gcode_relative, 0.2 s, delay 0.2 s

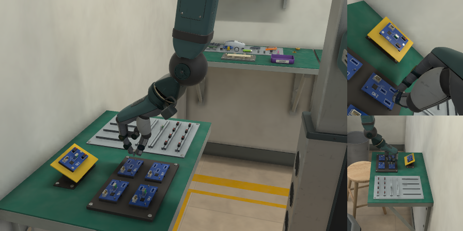R 19 -503 48, -3 -4 -100, -8 -100 4, 0, tips 15 37 124, 16 56 125, 7 43 72. Base. Camera 628 -253 427, -88 -23 -41, -25 97 0

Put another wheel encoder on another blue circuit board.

G91 G1 X7.3 Y-1.7 Z-7.1 A0.1 B-0.5 C0.0 S0.0
M100 (base) -0.1 0.0 0.0
